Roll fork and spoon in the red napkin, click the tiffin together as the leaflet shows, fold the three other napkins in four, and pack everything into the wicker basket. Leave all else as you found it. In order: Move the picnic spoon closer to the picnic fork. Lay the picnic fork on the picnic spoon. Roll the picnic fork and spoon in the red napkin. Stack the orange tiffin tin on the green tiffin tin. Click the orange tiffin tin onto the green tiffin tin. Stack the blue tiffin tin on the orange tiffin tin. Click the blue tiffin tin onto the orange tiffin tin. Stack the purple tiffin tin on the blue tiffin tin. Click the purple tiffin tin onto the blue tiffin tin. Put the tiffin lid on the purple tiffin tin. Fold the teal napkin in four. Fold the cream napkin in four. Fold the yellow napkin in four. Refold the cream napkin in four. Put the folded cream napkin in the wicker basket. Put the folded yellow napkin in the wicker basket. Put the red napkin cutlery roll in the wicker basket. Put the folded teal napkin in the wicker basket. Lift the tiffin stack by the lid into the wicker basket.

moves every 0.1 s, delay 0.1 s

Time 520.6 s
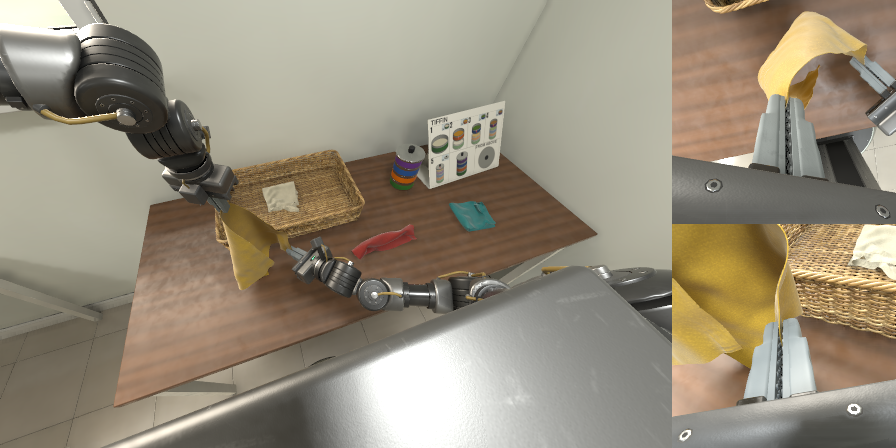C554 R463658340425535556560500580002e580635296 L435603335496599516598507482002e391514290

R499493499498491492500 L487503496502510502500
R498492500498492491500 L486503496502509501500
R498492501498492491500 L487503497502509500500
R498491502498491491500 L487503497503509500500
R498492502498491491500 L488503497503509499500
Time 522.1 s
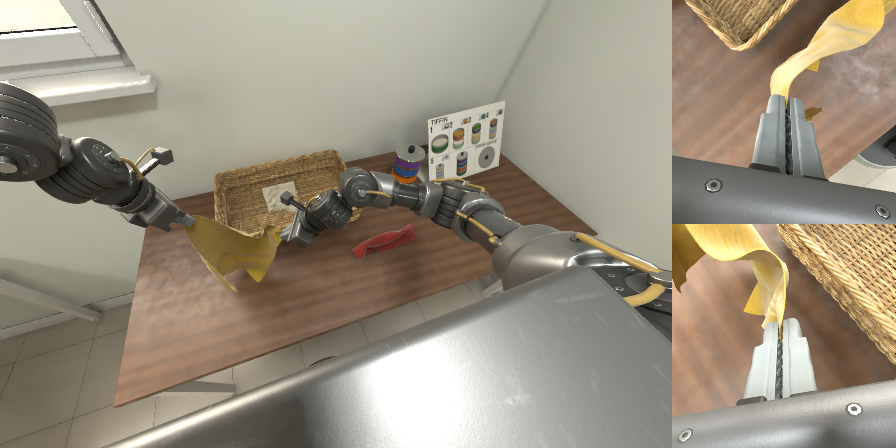C554 R461643344435574515514492599002e568600337 L415608330510594532577513438002e365522271

R498488502501493490500 L488505497503508498500
R499488502503494490500e476470514 L487505497504508499500
R499488503504494490500e477465514 L487505497504509499500
R498487502504494490500e476462513 L487505497503509499500
R498486502504494490500e475460511 L487505497503508498500
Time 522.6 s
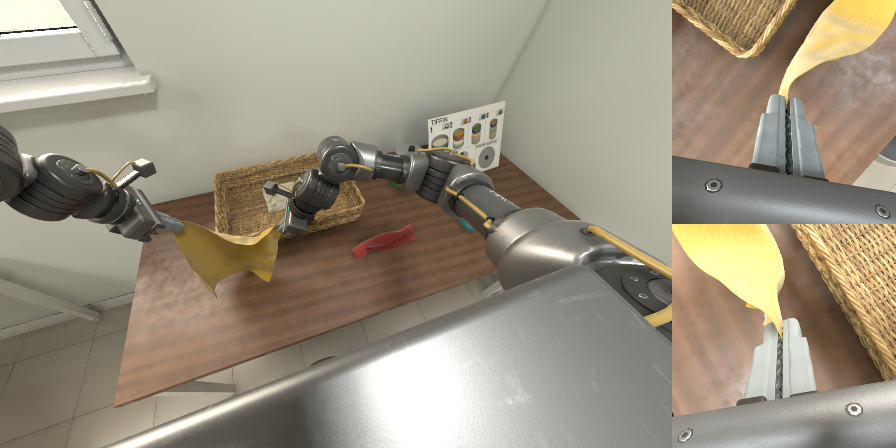C554 R460636345447584510500488599002e556585345 L408611329518592536567516427002e356528261

R498487502504494490500e476459509 L488506496503508497500
R497487501503494490500e475460506 L487507496503509497500
R497485501503494489500e473461503 L487507496503509497500
R497485502504494490500e473462500 L487507497503508497500
R497485501504495490500e475461498 L486508497502508497500
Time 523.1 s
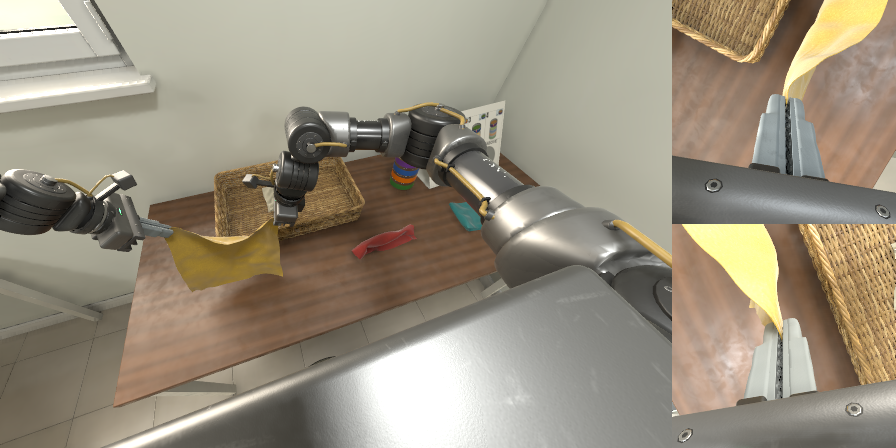C554 R459629346463592511486483598002e543564349 L401614327528589537555517418002e350534251

R497485501504494490500e474463496 L487509496502509497500
R497485501504494490500e475463493 L488508497503509497500
R497488500503495492500e480470493 L489507497503507497500
R498491500502497494500e486480494 L492505497501504498500
L496502499500502499500
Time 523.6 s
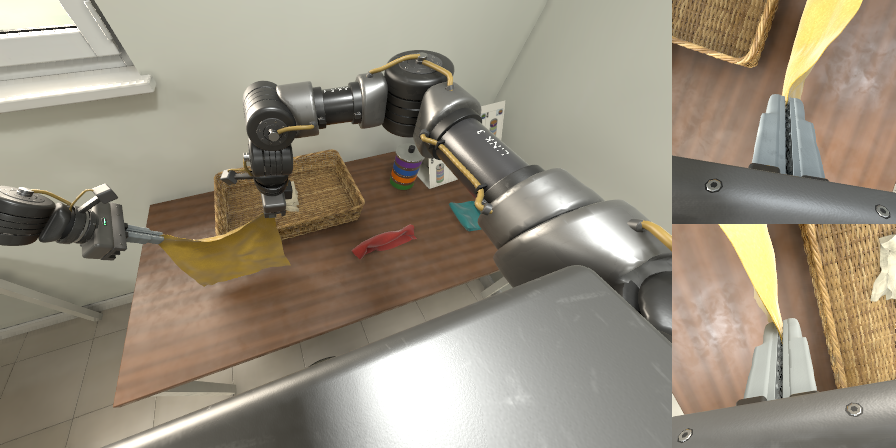C554 R457621347478596515473480594002e530545347 L394619325538585536543518411002e347539245

L500500500500501500500
hold
R501499500
L500500500
hold
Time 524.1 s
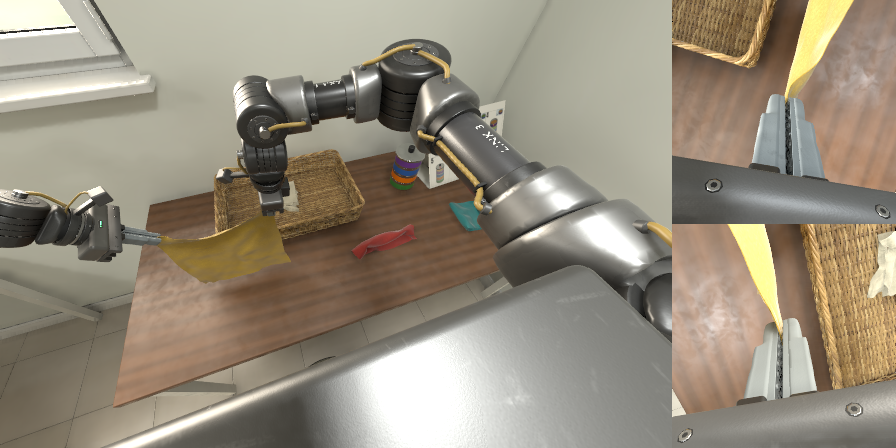C554 R457620347481597515472480594002e528542345 L393619325540585535541518411002e346539244

R499500499
L500500500
R500500500
hold
R500500500500499500500
